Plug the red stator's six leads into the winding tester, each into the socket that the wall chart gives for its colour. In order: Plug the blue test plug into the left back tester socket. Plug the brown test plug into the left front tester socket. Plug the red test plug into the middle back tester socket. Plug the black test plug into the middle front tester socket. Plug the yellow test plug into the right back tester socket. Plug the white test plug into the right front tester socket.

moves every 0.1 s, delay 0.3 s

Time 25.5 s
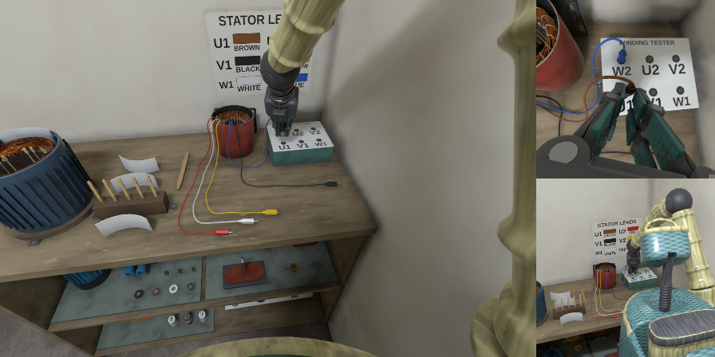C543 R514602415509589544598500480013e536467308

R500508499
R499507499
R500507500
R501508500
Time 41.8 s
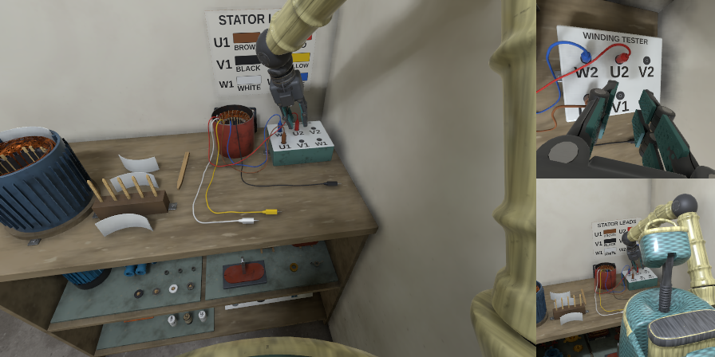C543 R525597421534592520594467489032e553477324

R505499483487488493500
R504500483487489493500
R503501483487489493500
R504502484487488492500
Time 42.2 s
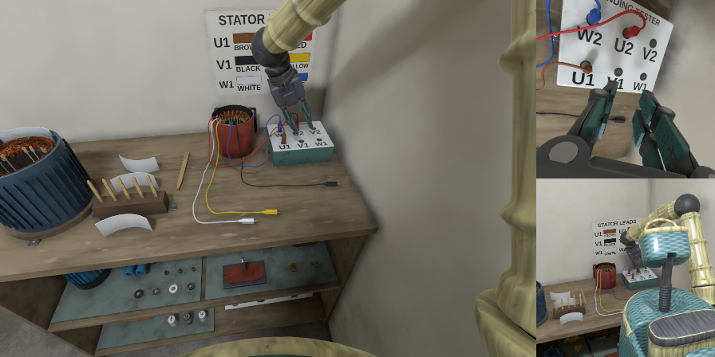C543 R527596414542590509589457514032e555477324

R505503485487488492500
R505504485487488493500
R505505485487488493500e499506506
R505505485487488493500e498507507
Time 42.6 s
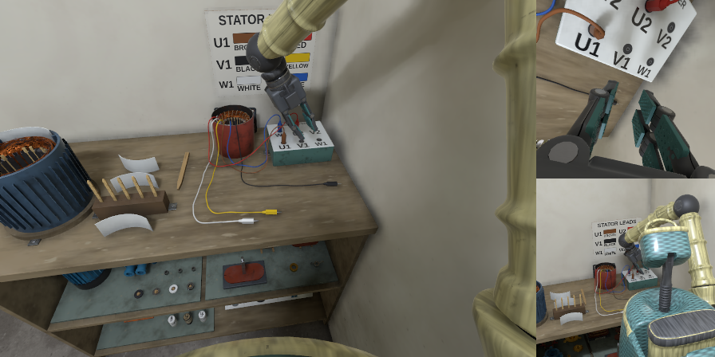C543 R528597407551586500580453538032e554478326

R505506486487488493500e495506507
R505506487487488492500e493506507
R504507488488489492500
R505508488488489493500
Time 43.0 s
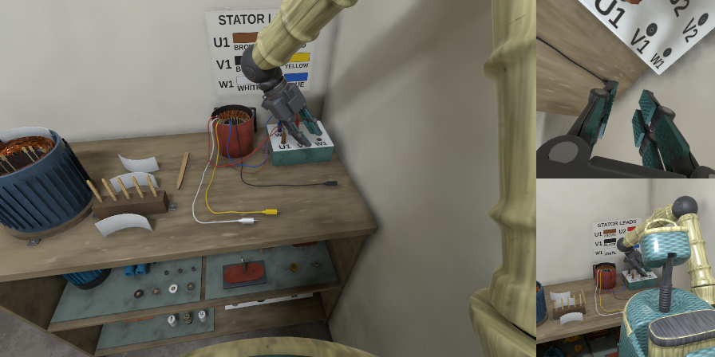C543 R531599400560580494566455560032e553480328

R505509489487488493500
R505510489487488493500
R505510490487488493500
R506511490487488493500e493509508
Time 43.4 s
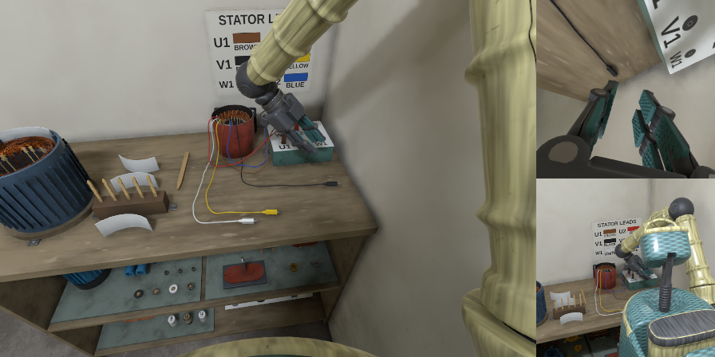C543 R533603395570571491549462579032e550483331

R506512491487488492500e493510509
R506513492488488493500e492510509
R506513493488488493500e491510509
R506514494488488493500e490511509
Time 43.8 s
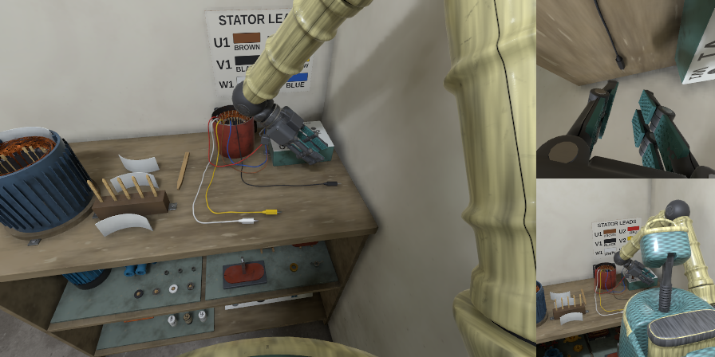C543 R536608391579561492529474592032e546487334

R506514496488489493500e490512509
R507514498488490493500e492512509
R507513499491491495500
R506513499493493496500
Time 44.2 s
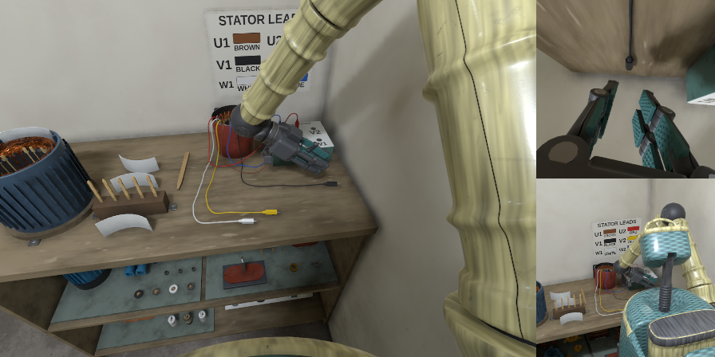C543 R538614389586551496511490599032e543492338

R504508499
hold
R500500500
hold
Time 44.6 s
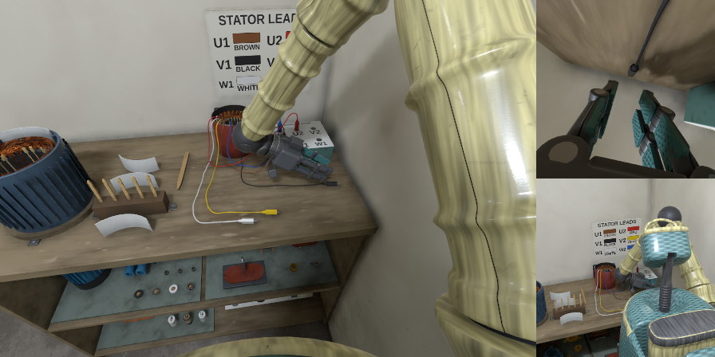C543 R541619388589545499500501600032e540496341

R500500500
R504505500500499500500
R509511499
R510515499
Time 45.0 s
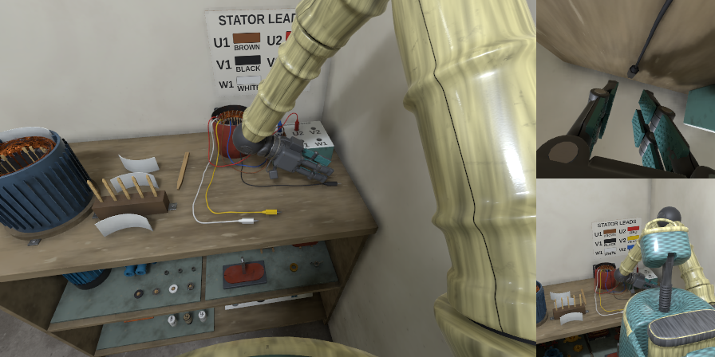C543 R541619388589545499501500600032e540496341

R510516500e505510508
R507514500
R505510500
R502506500
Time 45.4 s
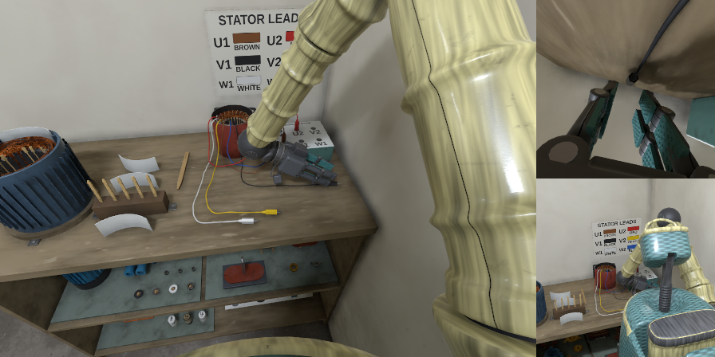C543 R545625388589545500500501600032e541499344

hold
hold
R500500500500500500468
hold
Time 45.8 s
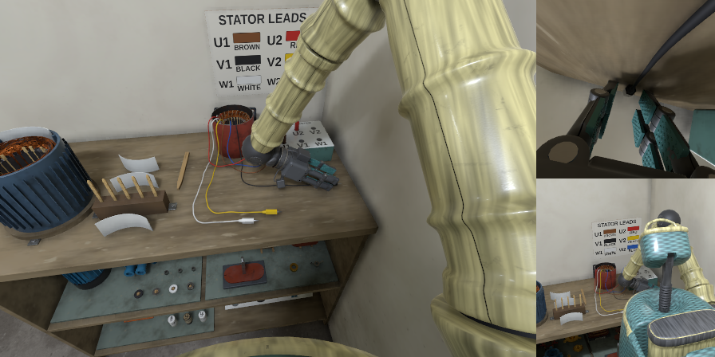C543 R546628389589545500500500600032e541500345

hold
hold
R500499499
R499493501502502500500
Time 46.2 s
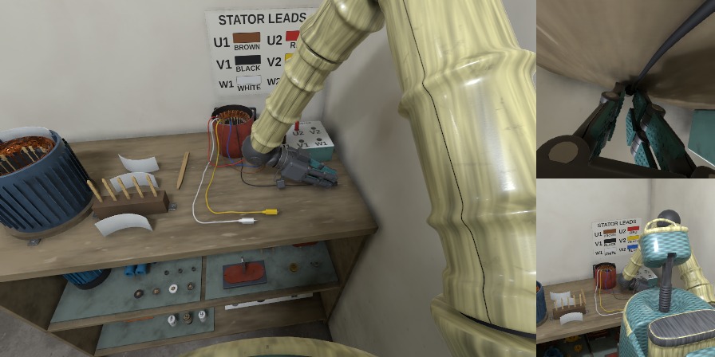C543 R546628389589545500500500600014e541500345

R498485504503505501500
R497483506505509501500
R497485508508513501500e504498499
R497488509510515501500e503500501
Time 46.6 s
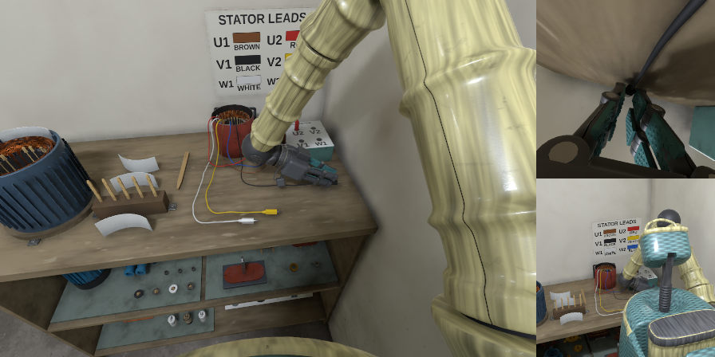C543 R546625389589546498503498600013e542499344

R496488510511516501500e502499500
R496487510512515501500e501499499
R496487511513515501500e501498498
R496488511513514501500e500497498
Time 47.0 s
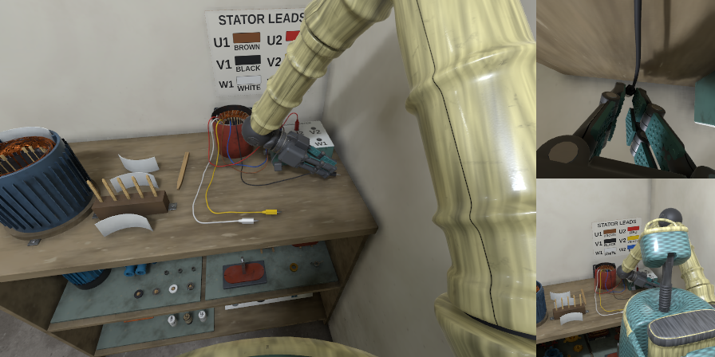C543 R544618393586549485527483595013e543498343

R495489510513514502500
R494489510514513502500
R494489510514513502500
R494489509514512503500
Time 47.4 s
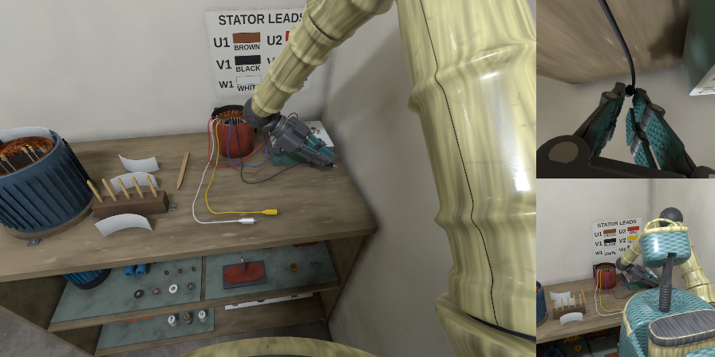C543 R543614397581554478545468584013e543497342

R494489509515511503500
R495489509515511503500e505491493
R494490509516511504500
R494491509516511504500
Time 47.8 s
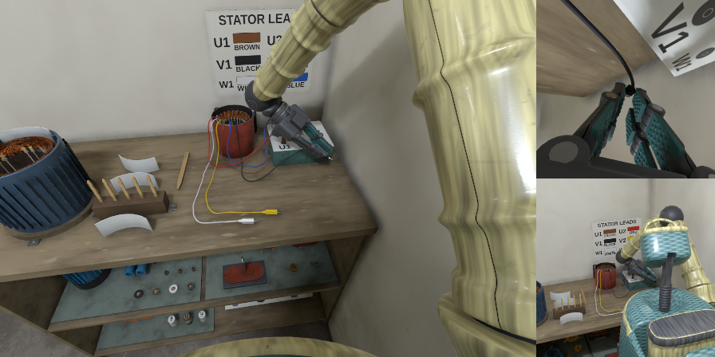C543 R540609402574562476560454565013e543493339

R494490508515510504500
R493490508515510505500
R494491508516509506500
R495492507516509506500e507486487
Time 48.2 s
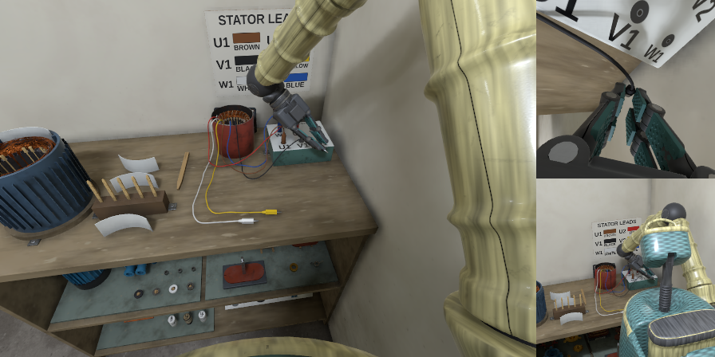C543 R537605406566573481573444539013e544489336

R494491507517509506500e508486486
R493491507516508507500
R493492506516507508500
R494493506516507508500
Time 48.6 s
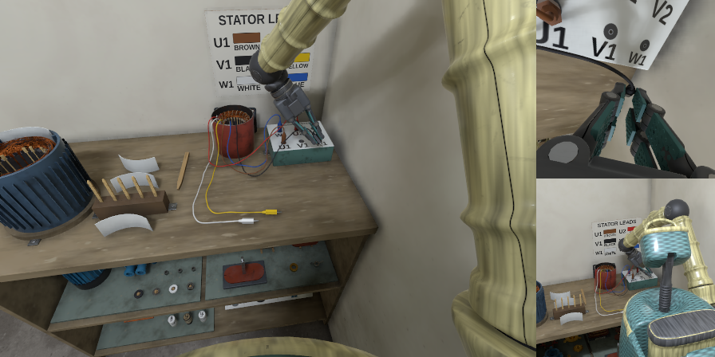C543 R535601409558581490581444518013e547483330

R494493506516507509500
R495495506515507509500
R495495505515507510500
R495496505515507510500e507487484
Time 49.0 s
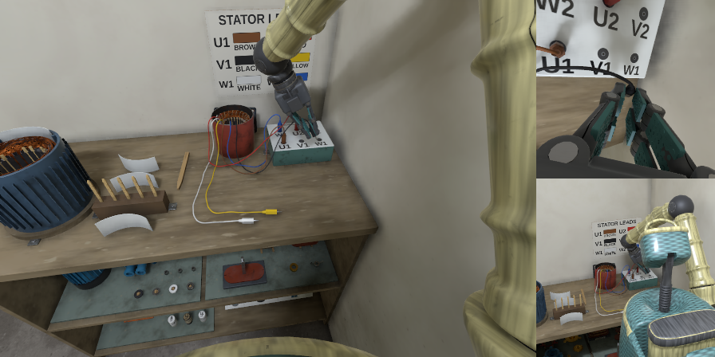C543 R532598412548588505588453496013e548477324

R495495505515506511500e507488485
R495497506515506511500e505488484
R495498505514506512500
R496499505513505512500
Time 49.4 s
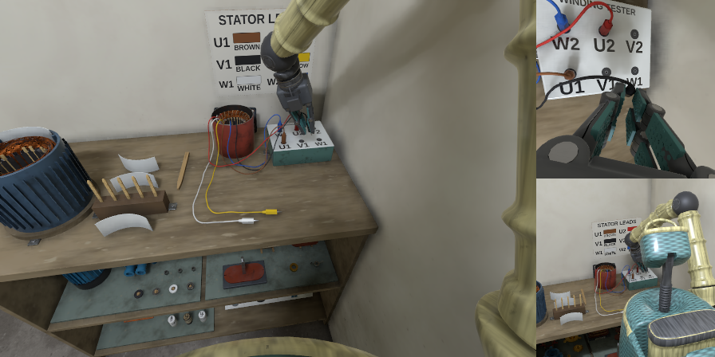C543 R530596415534591523593472476013e551471317

R496500505512504511500
R496503504510504510500
R497505503507503508500
R498504502504502504500
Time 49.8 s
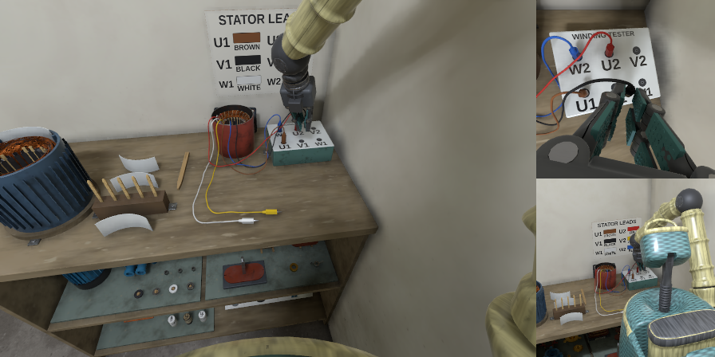C543 R528596417522590537594491466013e551467311

R500502501
hold
hold
R500507500
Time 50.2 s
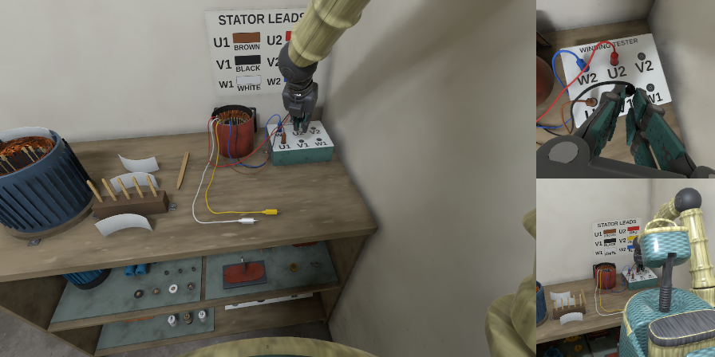C543 R528598418517589542593500463013e548467310

R499514500
R499517500
R499515500
R500512500
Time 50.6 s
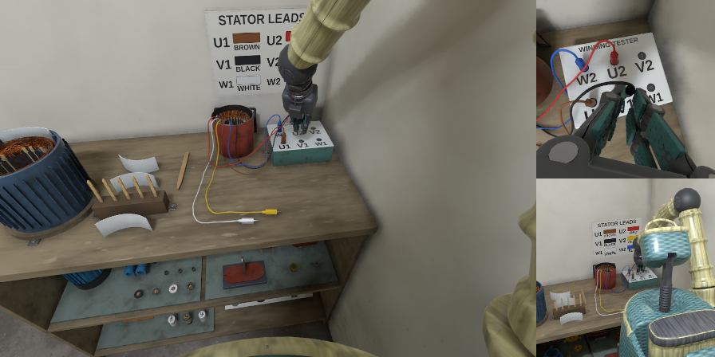C543 R528601418517589542593500463013e547468311

R500510500e497504505
R500508500
R500507500
R500507499
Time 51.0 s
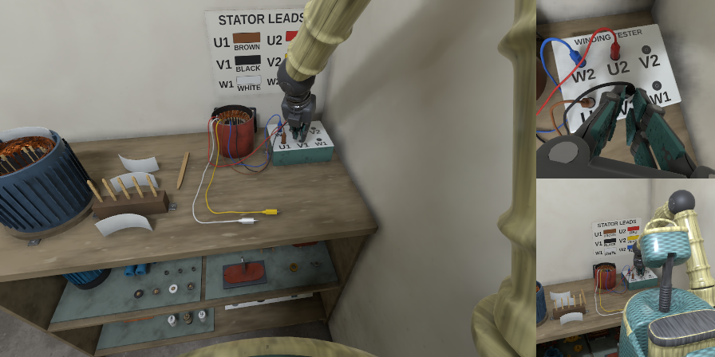C543 R528607418517589542593500463013e543470314

R499508499
R499510499
R500512499
R500513500
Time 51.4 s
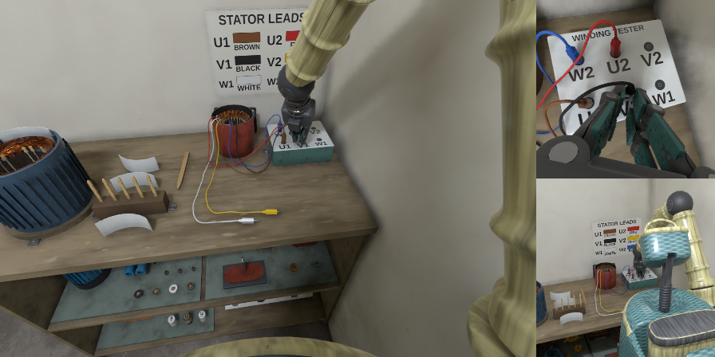C543 R528609418517589543593500463013e541471315

R500515500
R500513500
R500511500
R500506500
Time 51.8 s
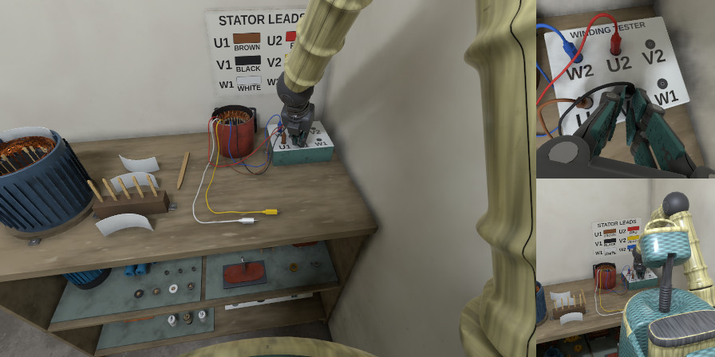C543 R528611418517588544593500463014e536472316

R500502500
R500501500
hold
hold
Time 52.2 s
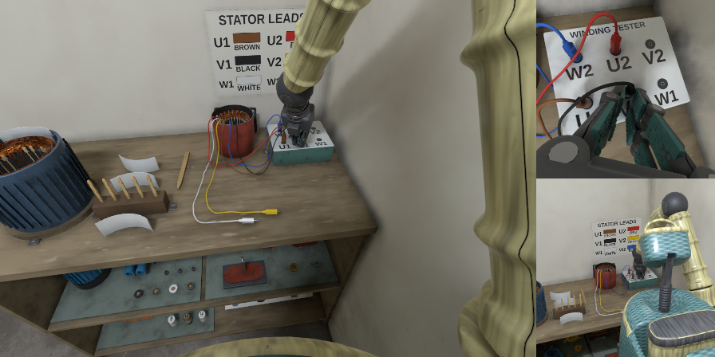C543 R528611418517588543593500463013e538472315

R500501500500500501518
hold
hold
hold
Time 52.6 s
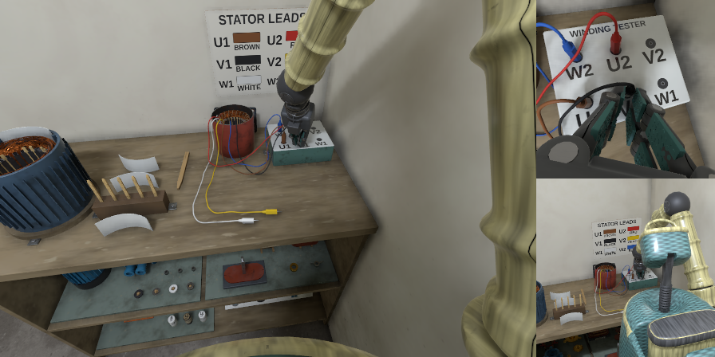C543 R528611418517589543593500463018e539472316

R497495496
R494487490
R491483483497497498500e513489487
R489484479493492495500e524491492
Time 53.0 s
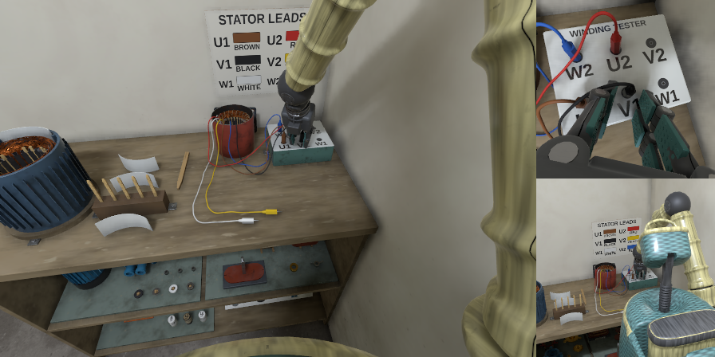C543 R527611417516589543593501463032e540471315

R490490479490489493500e527496498
R491493481488488492500e526500503
R491495482488488492500e522503506
R491496483488488492500
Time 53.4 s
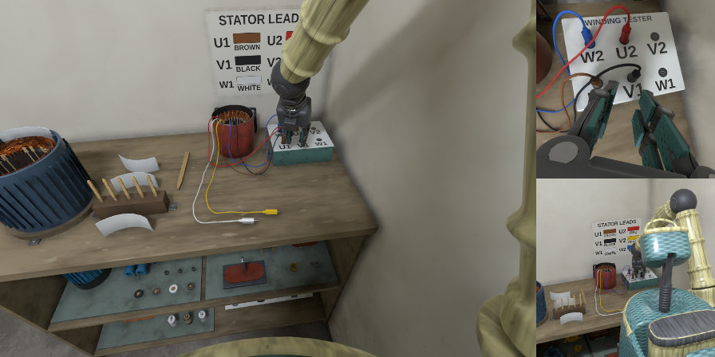C543 R523605408519592535596490475032e547468311

R491497484488487492500
R491498484488487492500
R491499483488488492500
R491499484488488492500
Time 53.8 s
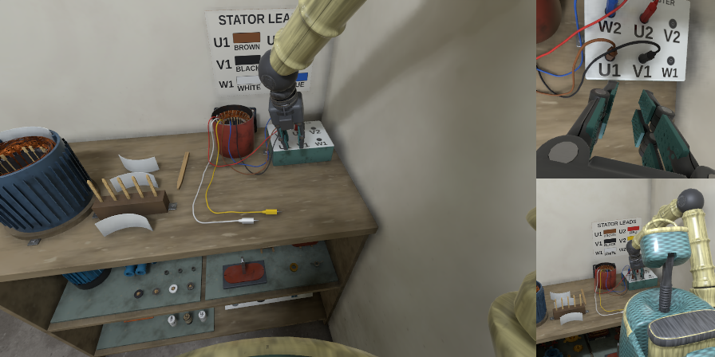C543 R519603402524594524597477493032e554469313

R491499484488488492500
R491499484488488492500e499507510
R491500484488488492500
R491501485488488492500
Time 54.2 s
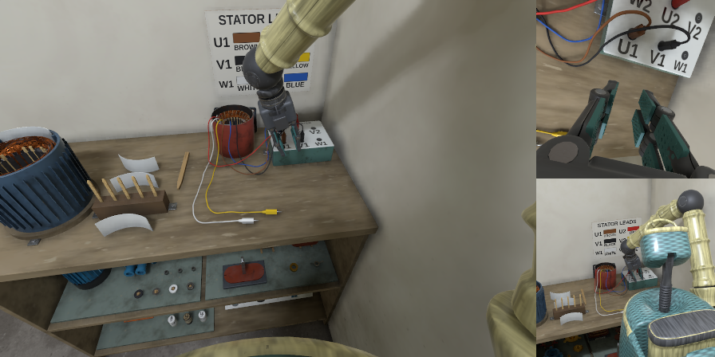C543 R515602394533594511592465519032e554471316

R490501485488487492500
R490502485488488492500
R490502485488488492500
R490503485488488492500
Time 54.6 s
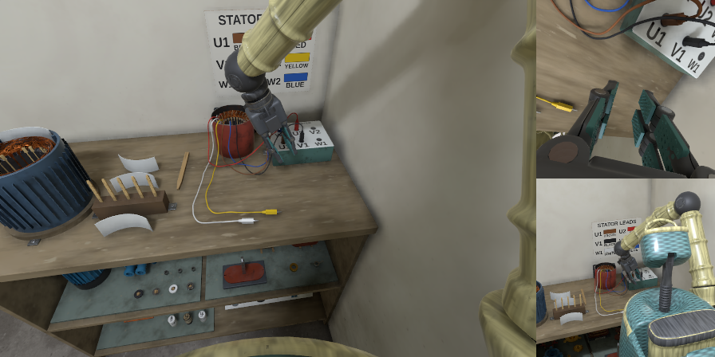C543 R511603387543590502581460542032e552474320

R490503485488488493500
R490503486489488493500e487509509
R490503486489487492500e485510509
R490504486488487492500
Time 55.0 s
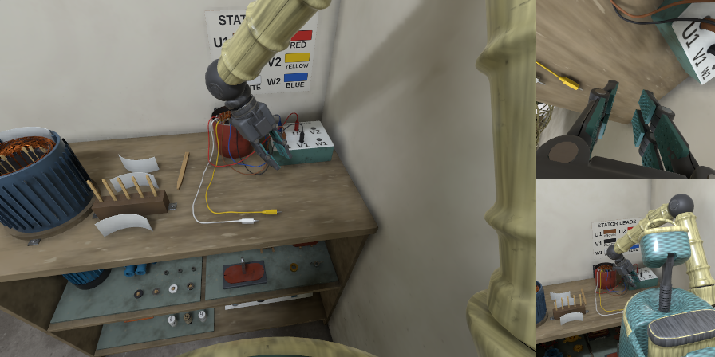C543 R507604381552585495569461561032e545477324

R490505486488488492500
R490505486489488492500
R490506486489488492500
R490507486488488492500
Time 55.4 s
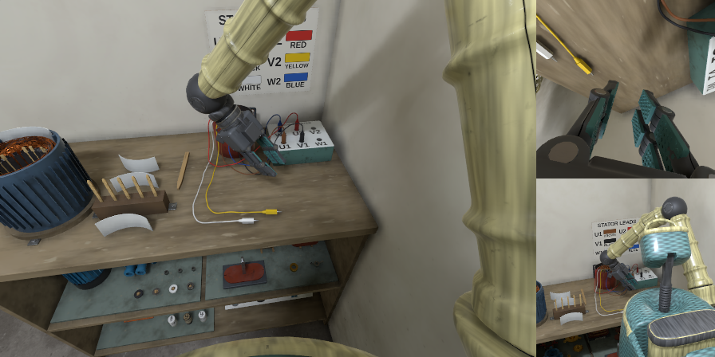C543 R503605375563577492551466579032e538481327

R490507486488488492500
R491508486488488492500e481513508
R491509487489488492500e482514508
R492511487489487492500e481514507
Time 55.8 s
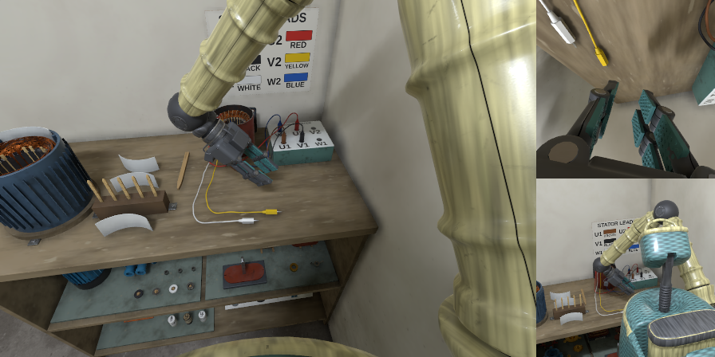C543 R499608369573568492532476592032e529486330

R493512487489488492500
R494512489489489493500
R497513492491491494500
R501514494493493495500
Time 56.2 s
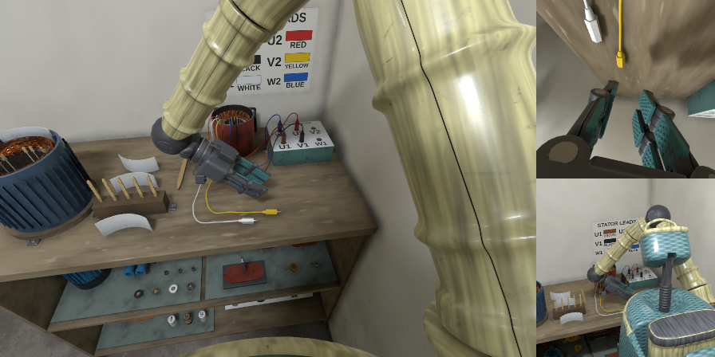C543 R495613363583556497510491599032e521491333

R503511496496495497500
hold
hold
hold
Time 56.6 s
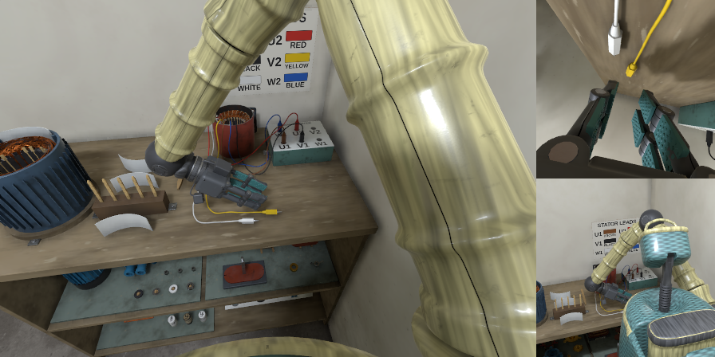C543 R495618361586550500500500600032e516496335

R504507499
R509514499e502508508
R510517499e502510509
R509517500
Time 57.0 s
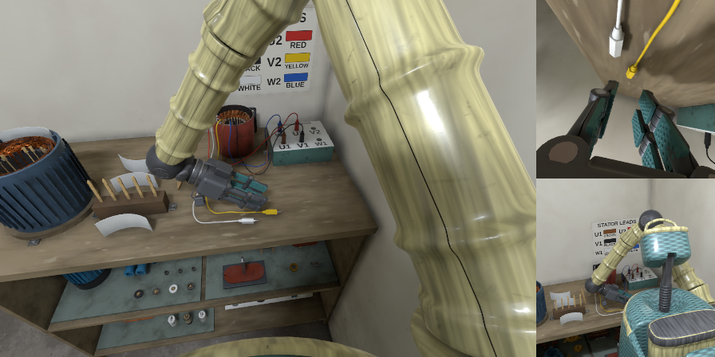C543 R496620361586551500500500600032e516497335

R507514500
R504509500500500500500
R502505499
hold
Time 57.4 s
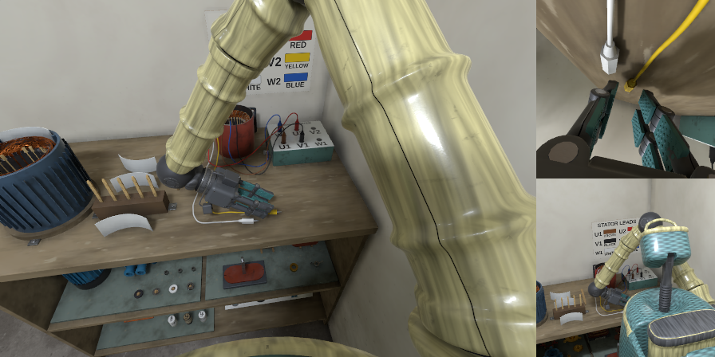C543 R500627361586550500500500600032e516501338

hold
hold
R500500500500500500468
hold
hold
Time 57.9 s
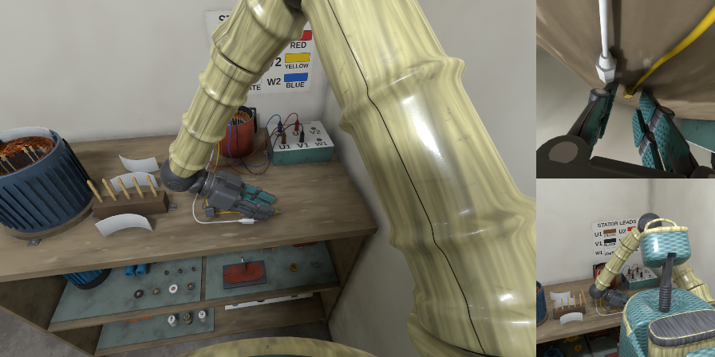C543 R500628361586550500500500600032e516501339

hold
hold
hold
R501494503500501500500
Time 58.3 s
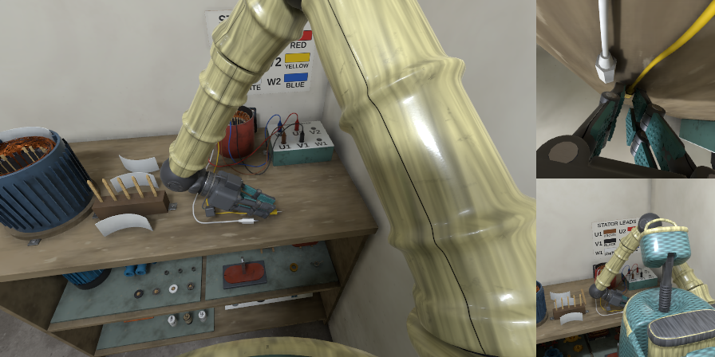C543 R500628361586550500500500600014e516501339

R502484507501502500500
R505478513503505501500e514488496
R507478518506510502500e518489498
R508481522509514503500e517491499
R508483522510515503500
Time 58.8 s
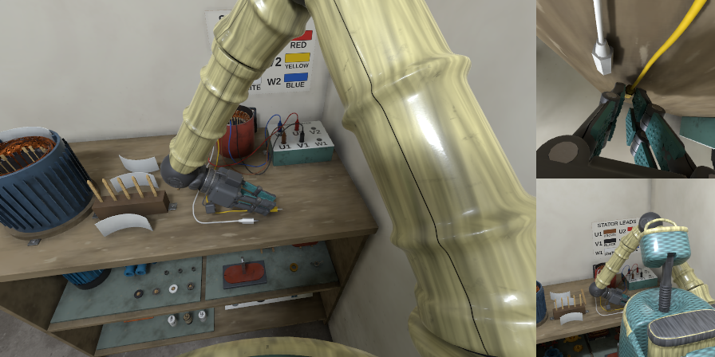C543 R501622364586551498504498600014e519498338

R508484522510515503500
R509485522511515503500
R509486523512515503500
R509487523512514503500
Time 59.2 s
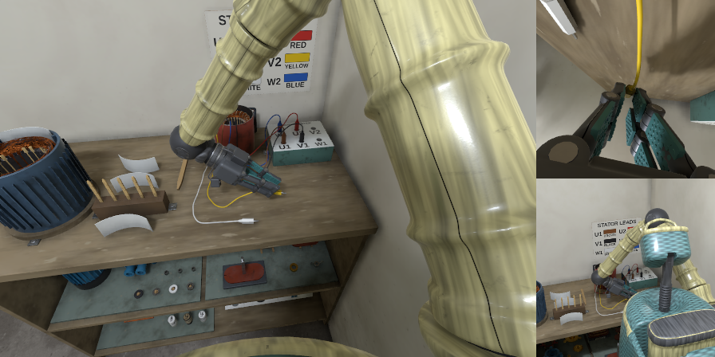C543 R504615372582556488523487596014e526494337

R509487522512514503500e513495499
R510487522512513502500e514495499
R510488522512513503500
R510488522513513503500
